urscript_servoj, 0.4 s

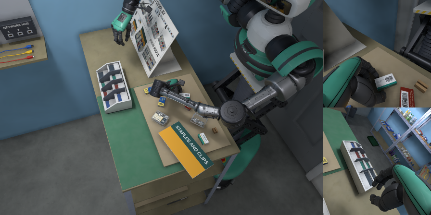R joints 122 65 -121 89 112 -48 -16, 570 -320 1049, 1 1 -100, 85 53 1, 17, tips 15 31 124, 23 63 125, 7 63 125, -10 40 66, -21 38 59. L joints 70 13 -82 67 113 -88 -53, 373 -38 887, -45 21 -87, 40 92 1, 24, tips 15 -20 124, 15 -74 126, 6 -44 74, -10 -40 66, -21 -39 60. Torso joints 293. Base. Camera 756 674 1926, -21 -53 -82, -94 34 3
servoj([2.1307, 1.1305, -2.1189, 1.5458, 1.9471, -0.8326, -0.2851]) # right
rq_move(209) # right
set_thumb([0.015, 0.031, 0.124]) # right
set_index([0.023, 0.063, 0.125]) # right
set_middle([0.007, 0.063, 0.125]) # right
set_ring([-0.010, 0.040, 0.066]) # right
set_little([-0.021, 0.038, 0.059]) # right
servoj([1.2296, 0.2241, -1.4261, 1.1678, 1.9685, -1.5348, -0.9309]) # left
rq_move(191) # left
set_thumb([0.015, -0.020, 0.124]) # left
set_index([0.015, -0.074, 0.126]) # left
set_middle([0.006, -0.044, 0.074]) # left
set_ring([-0.010, -0.040, 0.066]) # left
set_little([-0.021, -0.039, 0.060]) # left
set_torso([0.293])
set_base([0.000, 0.000, 0.0000])

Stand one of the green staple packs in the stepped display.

rq_move(208) # right
set_middle([0.006, 0.063, 0.125]) # right
set_little([-0.021, 0.039, 0.059]) # right
servoj([1.2284, 0.2260, -1.4262, 1.1702, 1.9680, -1.5342, -0.9308]) # left
rq_move(222) # left
set_thumb([0.015, -0.027, 0.124]) # left
set_index([0.015, -0.065, 0.126]) # left
set_base([0.000, 0.000, -0.0005])
